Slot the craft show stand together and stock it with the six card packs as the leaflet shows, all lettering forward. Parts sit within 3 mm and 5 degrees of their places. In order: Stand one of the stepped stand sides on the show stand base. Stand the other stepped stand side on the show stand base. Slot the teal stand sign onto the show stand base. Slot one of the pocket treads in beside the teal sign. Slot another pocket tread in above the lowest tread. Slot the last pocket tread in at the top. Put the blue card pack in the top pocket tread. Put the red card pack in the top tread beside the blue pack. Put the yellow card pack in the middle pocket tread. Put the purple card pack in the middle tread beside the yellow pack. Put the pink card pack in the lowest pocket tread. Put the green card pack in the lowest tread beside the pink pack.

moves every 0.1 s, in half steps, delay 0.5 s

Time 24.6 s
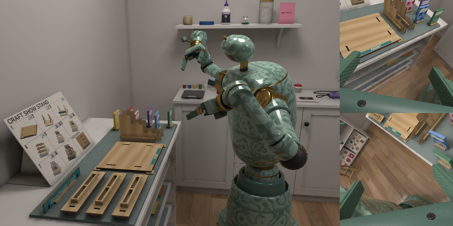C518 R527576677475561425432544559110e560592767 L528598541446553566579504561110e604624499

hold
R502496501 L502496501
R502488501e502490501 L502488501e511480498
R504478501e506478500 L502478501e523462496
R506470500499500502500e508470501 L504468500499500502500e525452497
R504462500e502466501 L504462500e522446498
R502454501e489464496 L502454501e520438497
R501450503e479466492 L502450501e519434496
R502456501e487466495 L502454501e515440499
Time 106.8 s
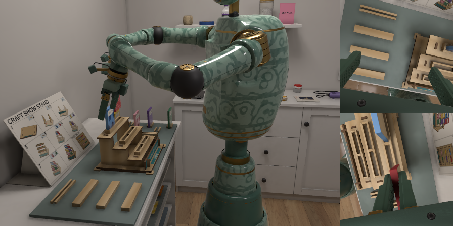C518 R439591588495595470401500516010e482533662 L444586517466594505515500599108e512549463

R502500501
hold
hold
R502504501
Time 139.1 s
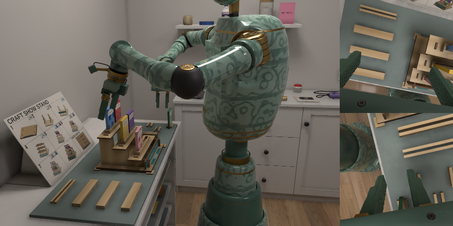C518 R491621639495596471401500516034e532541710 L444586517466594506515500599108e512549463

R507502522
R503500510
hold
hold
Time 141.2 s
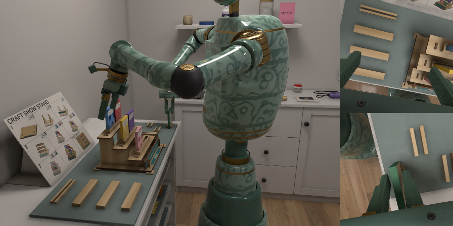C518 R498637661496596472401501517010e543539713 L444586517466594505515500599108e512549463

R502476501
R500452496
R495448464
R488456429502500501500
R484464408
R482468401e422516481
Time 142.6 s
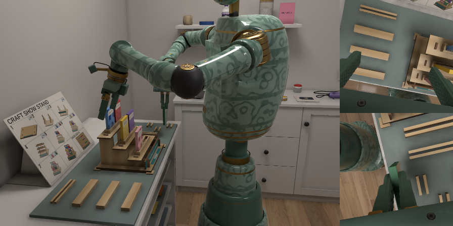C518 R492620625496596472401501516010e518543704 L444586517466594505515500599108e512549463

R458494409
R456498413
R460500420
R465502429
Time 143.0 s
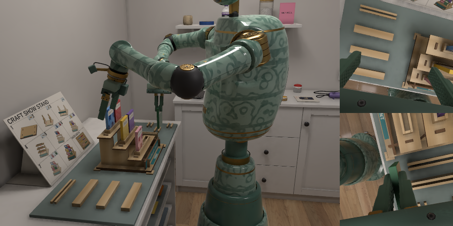C518 R484617603497596473401501516010e497546687 L444586517466594505515500599108e512549463

R473508447
R480514467
R490510486
hold
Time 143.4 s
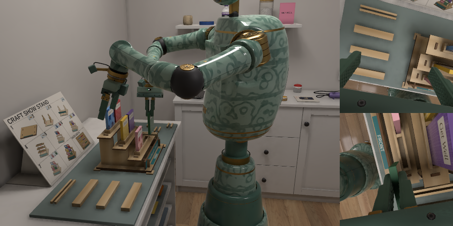C518 R475616584497596473401501516010e486548669 L444586517466594505515500599108e512549463

hold
hold
hold
R499506502
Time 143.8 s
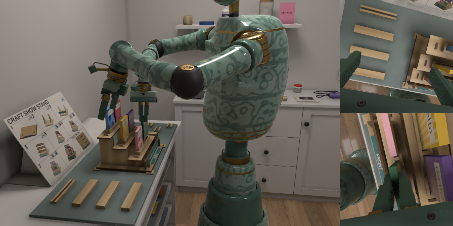C518 R470618575496596473401501516010e483550660 L444586517466594505515500599108e512549463

R499512504
R501512503
R502508501
R502508501
R500508500
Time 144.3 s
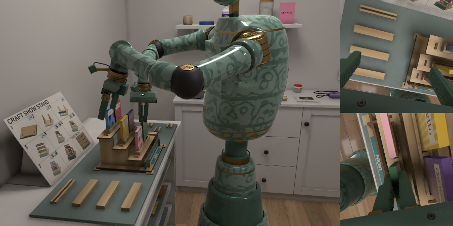C518 R470618575496596472401500516010e483550660 L444586517466594505515500599108e512549463

hold
hold
hold
R502508501
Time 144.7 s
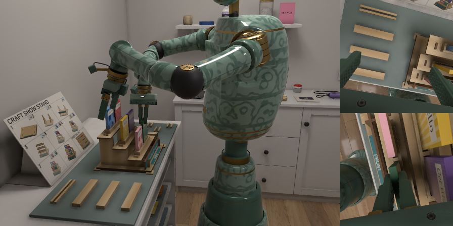C518 R470621576496596472401500516010e483552660 L444586517466594505515500599108e512549463

R502516501
R500512500
R500506500500498500518
hold
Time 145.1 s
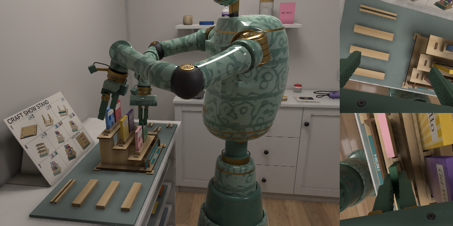C518 R470622576496596472401500516010e483552660 L444586517466594505515500599108e512549463

R503500499500500500500
hold
hold
hold
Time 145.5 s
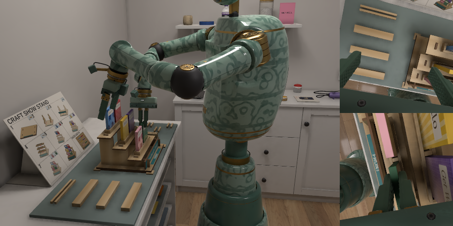C518 R470625576496596473401501516024e483553660 L444586517466594505515500599108e512549463

R500476500
R500450500
R502426501
R501412503500500500503
R502404505
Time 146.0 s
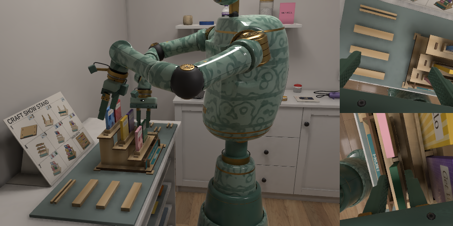C518 R470625576496596473401501516028e483553660 L444586517466594505515500599108e512549463

R507410515500500500519
R517450545498500499500
R525494574497500501520
R530520589496500500500
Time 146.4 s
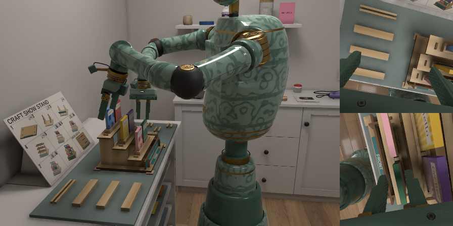C518 R470610576496596472401500516031e482545662 L444586517466594505515500599108e512549463

R532528591496500500519
R532530591
R532530589498500499516
R529528582498500499500
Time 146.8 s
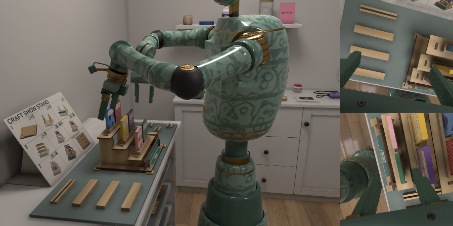C518 R473599585495596471401500516070e486539672 L444586517466594506515500599108e512549463

R526524572497502501505
R519518550
R512512530
R505506515501500498500
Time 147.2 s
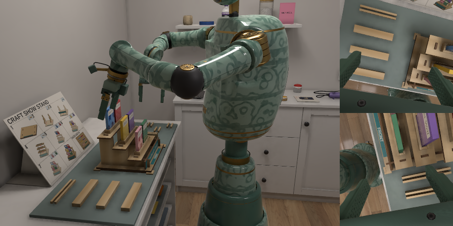C518 R480605605495595468401500516105e501542692 L444586517466594506515500599108e512549463

hold
hold
hold
hold
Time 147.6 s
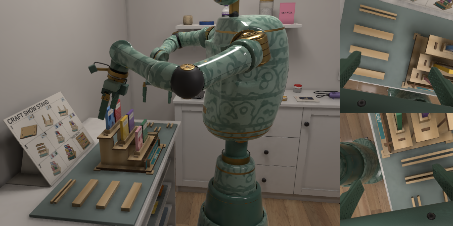C518 R484609616494594466401499517110e512542701 L444586517466594505515500599108e512549463

hold
hold
hold
hold
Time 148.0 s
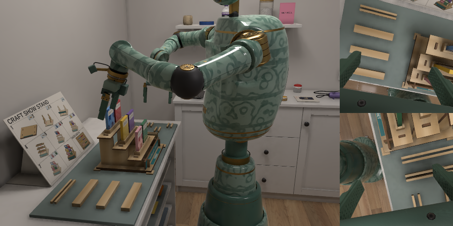C518 R485609617494594466401500517110e513542701 L444586517466594505515500599108e512549463

hold
hold
hold
hold
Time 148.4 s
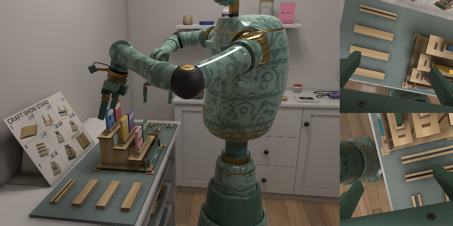C518 R485609617494594467401500517110e513542701 L444586517466594505515500599108e512549463

hold
hold
hold
hold
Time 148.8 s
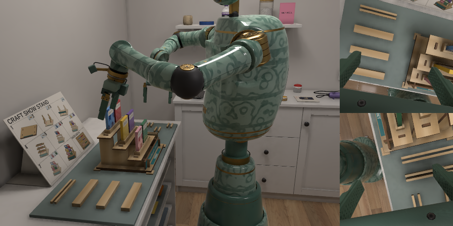C518 R485609617494594467401500517110e513542701 L444586517466594505515500599108e512549463

done
